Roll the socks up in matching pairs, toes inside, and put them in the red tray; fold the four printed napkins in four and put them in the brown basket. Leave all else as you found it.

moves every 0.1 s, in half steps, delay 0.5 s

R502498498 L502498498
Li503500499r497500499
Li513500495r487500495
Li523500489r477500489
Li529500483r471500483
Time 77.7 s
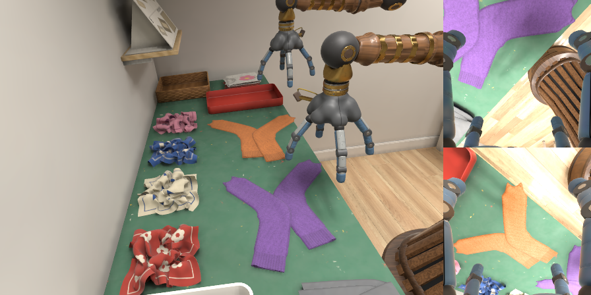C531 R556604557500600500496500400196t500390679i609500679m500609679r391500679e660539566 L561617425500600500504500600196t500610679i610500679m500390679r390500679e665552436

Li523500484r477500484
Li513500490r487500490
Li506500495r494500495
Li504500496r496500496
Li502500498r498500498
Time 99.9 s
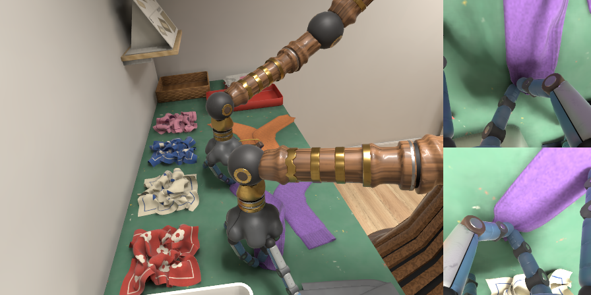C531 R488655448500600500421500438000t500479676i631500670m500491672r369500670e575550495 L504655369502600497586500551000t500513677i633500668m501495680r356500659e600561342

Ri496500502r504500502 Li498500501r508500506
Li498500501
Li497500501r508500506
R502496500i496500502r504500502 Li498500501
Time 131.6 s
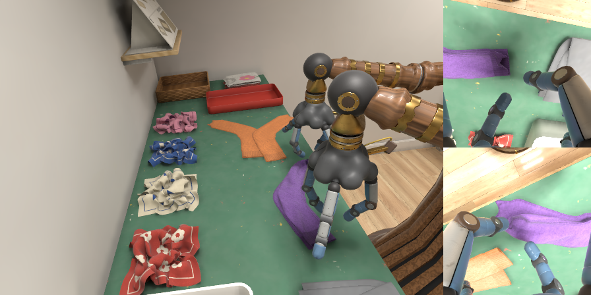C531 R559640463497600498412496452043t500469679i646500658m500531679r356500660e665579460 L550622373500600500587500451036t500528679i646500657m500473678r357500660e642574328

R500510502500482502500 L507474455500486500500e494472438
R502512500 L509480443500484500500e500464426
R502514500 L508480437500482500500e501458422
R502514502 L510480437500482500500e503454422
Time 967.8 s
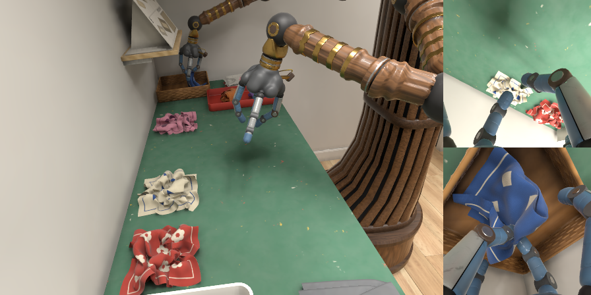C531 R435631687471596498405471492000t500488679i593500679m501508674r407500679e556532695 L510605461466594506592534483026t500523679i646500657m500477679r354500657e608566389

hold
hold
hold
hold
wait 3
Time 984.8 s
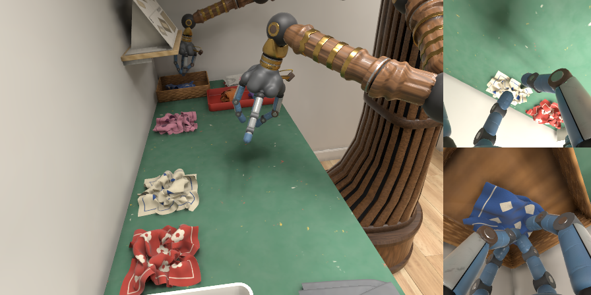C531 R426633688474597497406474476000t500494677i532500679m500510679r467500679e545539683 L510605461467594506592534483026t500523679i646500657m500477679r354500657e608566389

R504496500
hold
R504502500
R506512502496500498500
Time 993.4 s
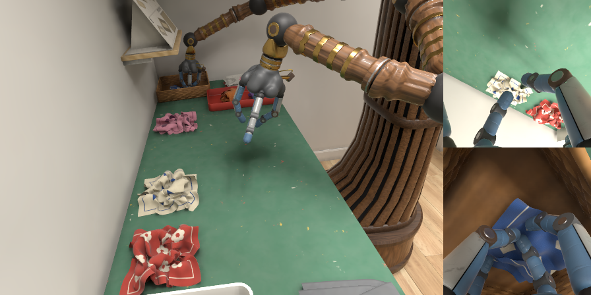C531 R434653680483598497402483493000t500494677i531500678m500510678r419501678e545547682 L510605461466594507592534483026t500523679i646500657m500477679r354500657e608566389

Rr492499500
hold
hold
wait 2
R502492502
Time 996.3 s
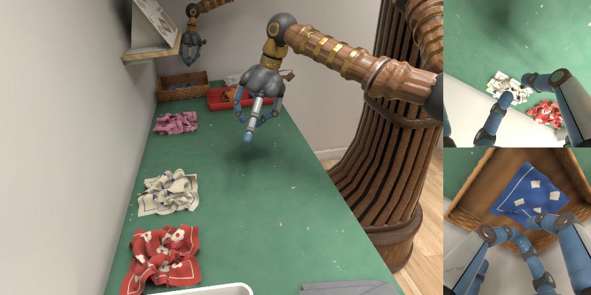C531 R437617694476597499403476493000t500493676i532500679m500509678r408500679e556524695 L510605461466594506592534483026t500523679i646500657m500477679r354500657e609566389

R556488426500498496500e521466513
R553488425500498496500
R553488425500500496500
R554488427500500494500e508472502
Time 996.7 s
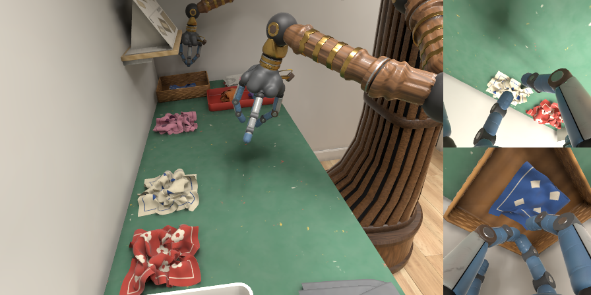C531 R439617692477597499403476493000t500493676i532500679m500509678r408500679e558523696 L510605462467594506592534483026t500523679i646500657m500477679r354500657e609566389

R554490427498500494500e502468496
R554488427498500494500e502474496
R554488427500500494500e500478494
R554490427500500494500e496482492
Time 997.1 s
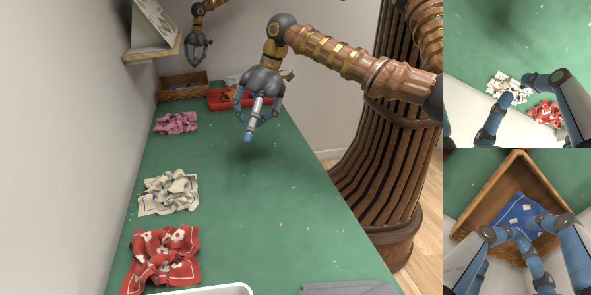C531 R450615675478598499403478492000t500493676i532500679m500509678r408500679e563515700 L510605461466594507592534483026t500523679i646500657m500477679r354500657e608566389

R556496426494500494500e498490496
R558500426490498493500e502494500
R560504428489498491500
R560504426489498491500
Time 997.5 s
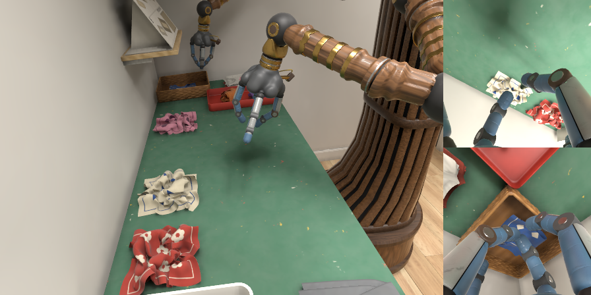C531 R462613659482598499402482492000t500493676i532500679m500509678r408500679e565507700 L510605461467594506592534483026t500523679i646500657m500477679r354500657e608566389

R560504426487498491500e496510500
R560504426487500491500e496510500
R560504426488500493500e494512498
R560504426488498493500e492512497
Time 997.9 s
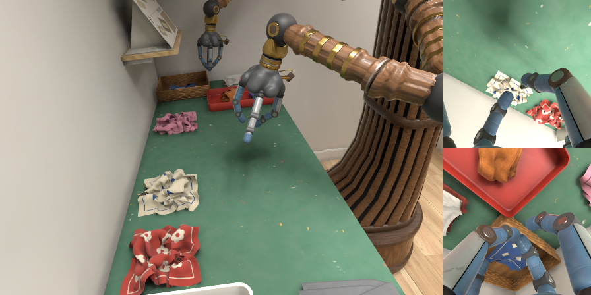C531 R474613643486599494401486493000t500493676i532500679m500509678r408500679e566505699 L510605461467594507592534483026t500523679i646500657m500477679r354500657e608566389

R560502426487498491500e488510493
R560504426489498491500
R558504426490498493500
R558504426488498493500
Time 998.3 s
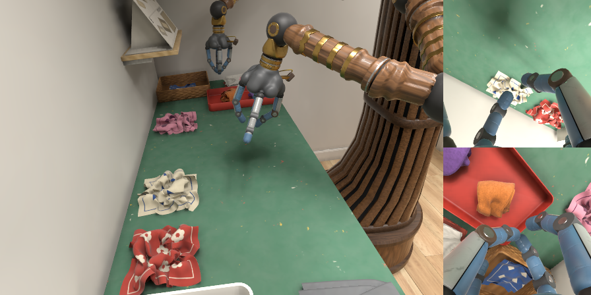C531 R487614626492599486401491493000t500493676i532500679m500509678r408500679e566506700 L510605461467594506592534483026t500523679i646500657m500477679r354500657e608566389

R560504428488498493500e483518491
R558508432490500493500e481516489
R543526453494500494500e481526491
R526546474e479534489
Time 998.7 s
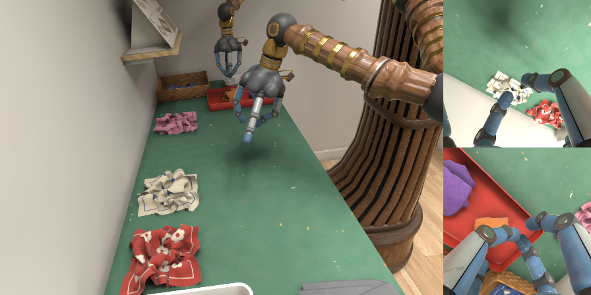C531 R500615609497598478400496493000t500493676i532500679m500509678r408500679e564507699 L510605461467594507592534483026t500523679i646500657m500477679r354500657e608566389

R519554485e481536491
R519552487e481534489
R514530493
hold
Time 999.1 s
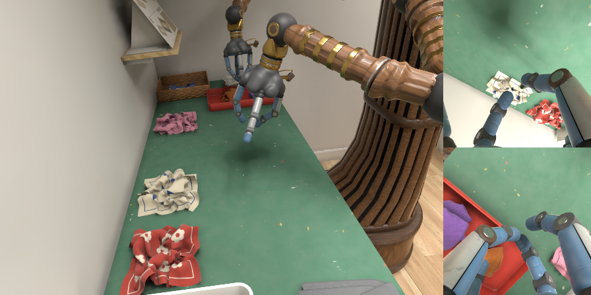C531 R511618595502596472400500493000t500493676i532500679m500509678r408500679e560511697 L510605461466594507592534483026t500523679i646500657m500477679r354500657e608566389

hold
hold
hold
hold
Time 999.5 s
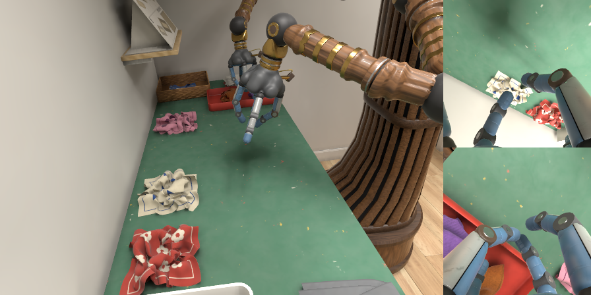C531 R514629592503596471400500492000t500493676i532500679m500509678r408500679e557517695 L510605461467594506592534483026t500523679i646500657m500477679r354500657e608566389

R500502502
R498502502
hold
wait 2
R504514500
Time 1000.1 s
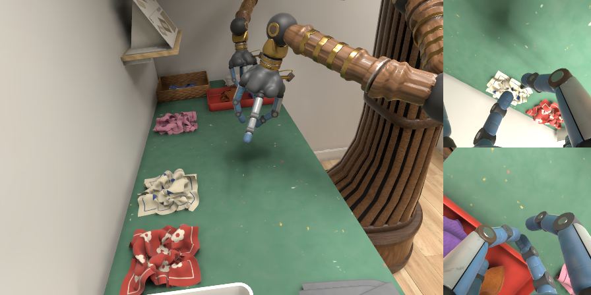C531 R514628592503596471400500492000t500493676i532500679m500509678r408500679e557517695 L510605461466594507592534483026t500523679i646500657m500477679r354500657e608566389

R504528498
R504532498
R502532498
R502532500e492522495
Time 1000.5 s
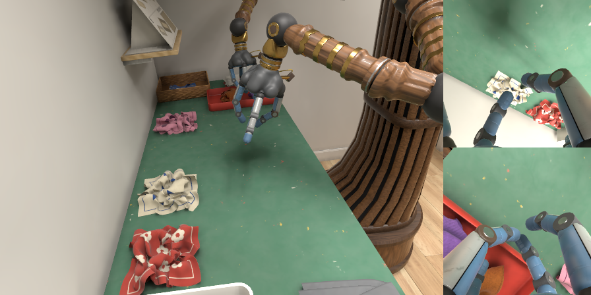C531 R514629592503596471400500492000t500493676i532500679m500509678r408500679e557517695 L510605461466594507592534483026t500523679i646500657m500477679r354500657e608566389

R504532500e492520495
R504532498e492522495
R504530496e489522491 Le494502502
R505518486e485516487
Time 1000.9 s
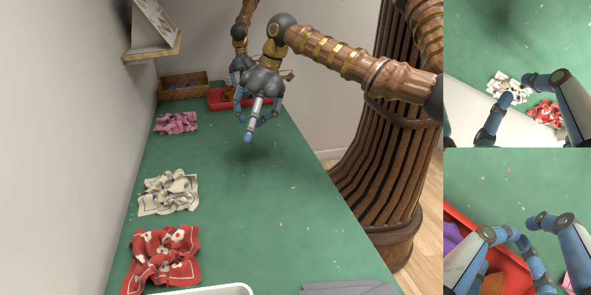C531 R514636591503596471400501492000t500493676i532500679m500509678r408500679e556523695 L510605461467594507592534483026t500523679i646500657m500477679r354500657e608566389

R505504476
R504500474
R503498478
R503498482
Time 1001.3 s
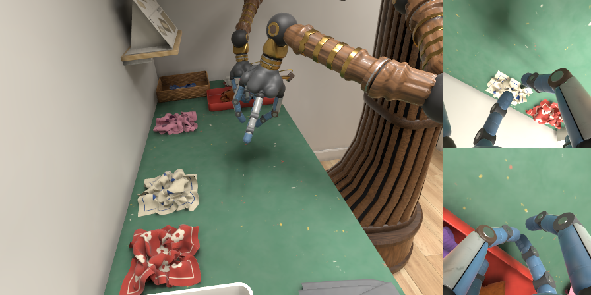C531 R515643591503596471400501492000t500493676i532500679m500509678r408500679e554527693 L510605461467594506592534483026t500523679i646500657m500477679r354500657e608567389

R503498482
R503498480r503500501
R503498480r506501502
R503498480r508501502
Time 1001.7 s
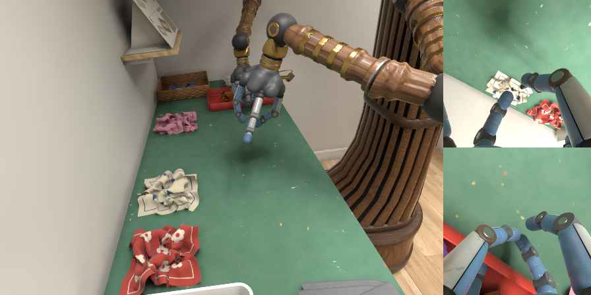C531 R515644585503596471400501492000t500493676i532500679m500509678r407500679e551528690 L510605461466594507592534483026t500523679i646500657m500477679r354500657e608566389

R503498484r509501502e487500487
R502496496r508500501
R500490506r504499500
R502476508r500499499
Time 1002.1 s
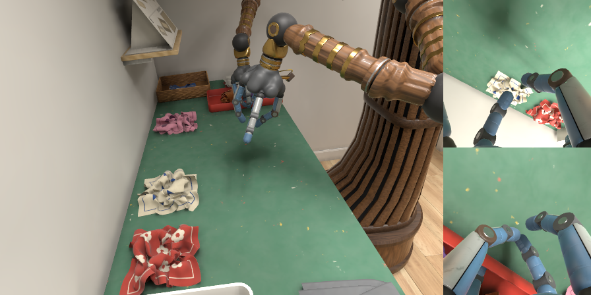C531 R515644581503596472400500492000t500493676i532500679m500509678r406500679e548529688 L510605461466594507592534483026t500523679i646500657m500477679r354500657e608566389

R502464502r494499498
R502458500
R502456498r496500499e502470502
R502456498e502468502
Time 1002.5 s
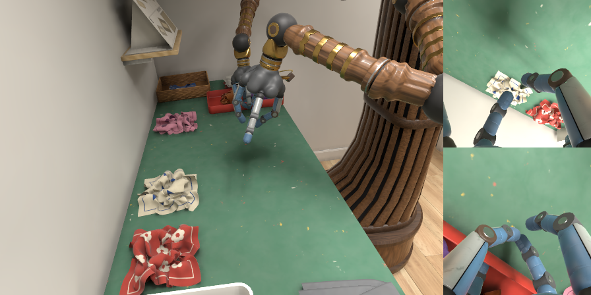C531 R515643580503596471400500492000t500493676i532500679m500509678r413500680e547528687 L510605461467594507592534483026t500523679i646500657m500477679r354500657e608566389

R502460498e502478500
R502476500e502490502
R502492502e498498496
hold
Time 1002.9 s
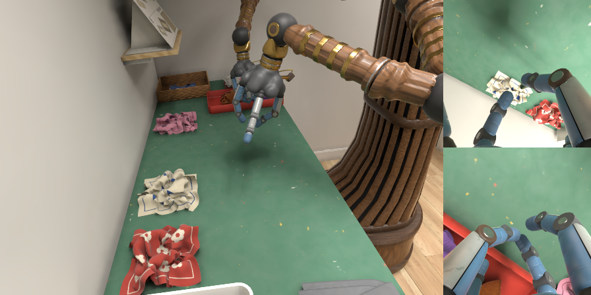C531 R515634580502596471400500492000t500493676i532500679m500509678r408500678e549523688 L510605461466594507592534483026t500523679i646500657m500477679r354500657e608566389

hold
R495490516504492502500t500496502i540500508m500503501r470500494 L482506537500506500500t500502500m500497500
R486482533510484503500t500490503i604500487m500509501r450500482 L464514572500514500500t500506500m500493500e427502525
R483482541512482503500t500484503m500514501r458500484 L455518587498516500500e412500533
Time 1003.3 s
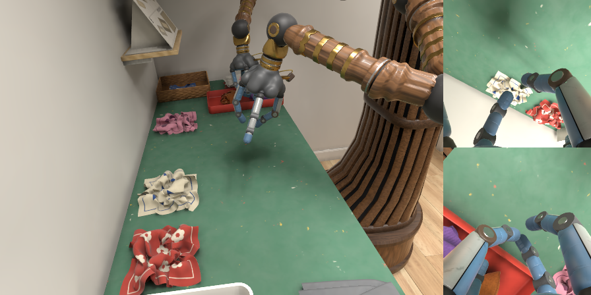C531 R515629580502596471400500492000t500493676i532500679m500509678r408500678e549519688 L510605461466594507592534483026t500523679i646500657m500477679r354500657e608566389

R485484541512482503500t500481502i563500478m500517501r477500487 L455518585498516502500e416502537
R485482541512480503500t500487500i522500486r492500494 L457516587500516502500e420504541
R486480541512480503500i511500491m500508500r494500495 L459514583502514502500e425504545
R486480539512482505500t500500499i510500492 L459516583502514502500e427504547
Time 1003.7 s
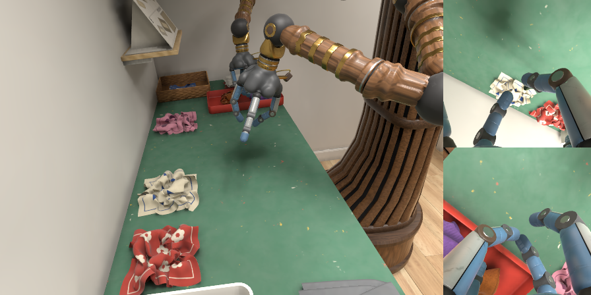C531 R514627583503597475401499486003t500489678i574500687m500512678r381500673e550516688 L506607469467594508592534478031t500525679i646500657m500475679r354500657e601567392

R486482539514482505500t500500499i508500493 L457518585500516502500
R484482539514482503500t500499500 L457516583500516502500
R484482539512482503500 L457516583500516502500
R486482539512482505500e500474492 L457516583500514502500e435500558
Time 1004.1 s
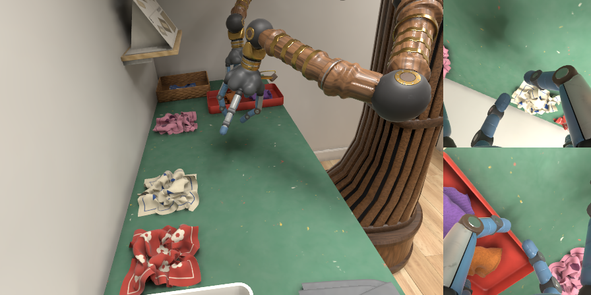C531 R510623592504599484404499472037t500471679i638500664m500528679r357500660e551510688 L496611488468594511588534468039t500529679i646500657m500471679r354500657e583567400

R486482539512482505500e500474492 L457516581502514502500e439498558
R486488535506482504500e506490502 L460520567502514502500
R484496531500482504500 L463526550500514502500
R484498529496482506500 L465528544500512502500
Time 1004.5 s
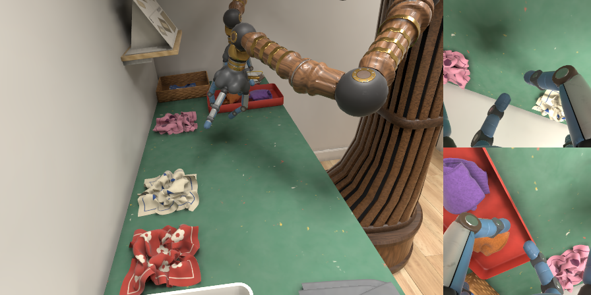C531 R506620601502600494409499458039t500471678i645500658m500529679r354500658e552504687 L486615506470594515584534457039t500529679i646500657m500471679r354500657e567567412

R486498527496482506500 L465528544502512502500
R486498527496482504500 L465528542502512502500
R486498527496482504500 L465526542500512502500
R486498527496482504500e515510517 L465528542500512502500e471500546
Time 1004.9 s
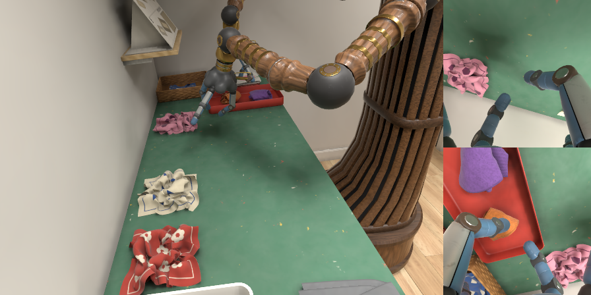C531 R502618610499600499416499446039t500471679i646500657m500529679r354500658e555501689 L477620522472594518579533448039t500529679i646500657m500471679r354500657e556567424

R486498529496482506500e515508517 L463528542500512502500e471498546
R486498529496482506500e517512517 L463528542502514502500
R486498527496482504500e515516517 L465528542502514502500
R484498527496482504500e515518517 L464526540500512502500
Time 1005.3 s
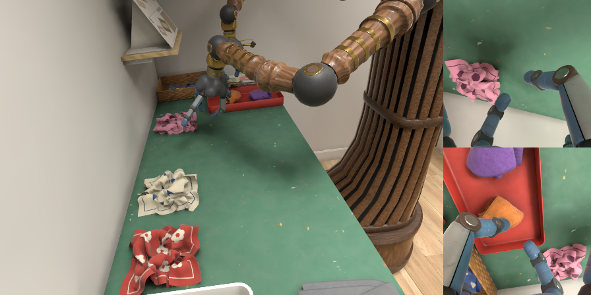C531 R499618616496600495425494434039t500471679i646500657m500529679r354500658e560503694 L469627532474594521574533441039t500529679i646500657m500471679r354500657e550569434

R486498525496482504500e513520515 L466524538500510502500
R493500514e507516510 L481516523500506502500
R500498504500498502500e498506500
R504496498500500502500e496502496 L502496496
